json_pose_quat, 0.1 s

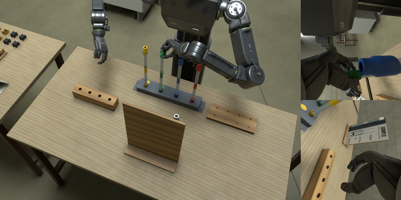R 408 -358 235, 46 -28 -84, 50 86 -1, 35, tips 12 15 105, 19 63 105, 5 63 105, -9 34 55, -18 33 50. L 330 -37 327, 25 -67 -70, 86 49 -15, 18, tips 13 -24 105, 20 -55 106, 5 -54 105, -9 -36 47, -19 -35 43. Base. Camera 1218 269 1287, -53 -22 -82, -39 92 0
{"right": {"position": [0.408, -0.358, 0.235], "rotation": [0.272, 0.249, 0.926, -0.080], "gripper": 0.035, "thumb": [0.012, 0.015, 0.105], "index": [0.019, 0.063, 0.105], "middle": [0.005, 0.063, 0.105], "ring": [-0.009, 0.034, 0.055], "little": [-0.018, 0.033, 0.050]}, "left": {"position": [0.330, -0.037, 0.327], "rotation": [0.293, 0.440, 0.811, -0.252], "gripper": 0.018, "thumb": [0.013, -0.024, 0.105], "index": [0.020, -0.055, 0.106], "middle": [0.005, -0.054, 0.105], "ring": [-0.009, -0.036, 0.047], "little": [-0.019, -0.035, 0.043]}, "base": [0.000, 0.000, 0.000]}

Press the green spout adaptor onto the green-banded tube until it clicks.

{"right": {"position": [0.408, -0.359, 0.235], "thumb": [0.012, 0.015, 0.104], "index": [0.019, 0.062, 0.105], "middle": [0.005, 0.064, 0.105]}, "left": {"position": [0.331, -0.040, 0.326], "rotation": [0.241, 0.466, 0.834, -0.170], "gripper": 0.003, "thumb": [0.014, -0.034, 0.102], "index": [0.019, -0.050, 0.104], "middle": [0.005, -0.050, 0.103], "ring": [-0.009, -0.036, 0.046], "little": [-0.018, -0.035, 0.043]}}
